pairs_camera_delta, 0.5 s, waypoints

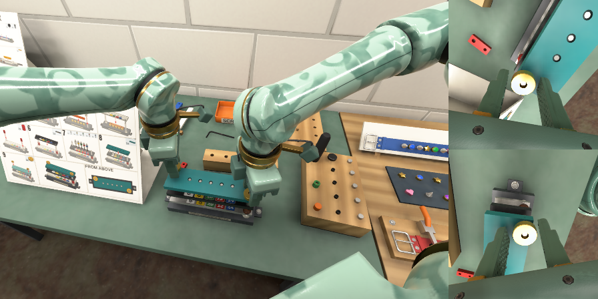R 58 91 447, -1 67 74, 20 72 -66, 36. L -118 38 494, 0 66 75, 11 75 -66, 36. Base. Head -22 49. Camera 524, 0 -66 -75

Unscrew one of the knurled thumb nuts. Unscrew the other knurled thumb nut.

R: position x=+0 y=+0 z=+0 rotation rx=-0.3 ry=+45.9 rz=+50.4 | L: position x=+1 y=+0 z=+1 rotation rx=-0.1 ry=+44.9 rz=+51.2 | base forward=+0 left=+0 turn_left=+0.0 | head pan=-0.2 tilt=+0.0
